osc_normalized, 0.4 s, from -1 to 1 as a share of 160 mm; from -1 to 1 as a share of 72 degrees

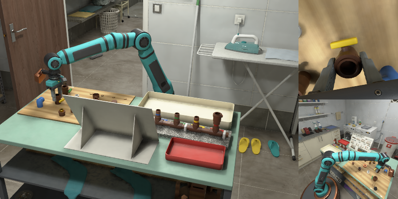R 837 -180 908, 0 0 -100, 93 37 0, 43. Base. Camera 1664 1472 1811, -61 -65 -46, -73 68 2

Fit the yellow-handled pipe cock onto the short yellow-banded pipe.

[-0.078, 0.114, 0.153, -0.005, -0.002, 0.050, 0.39, 0.000, 0.000, 0.000]
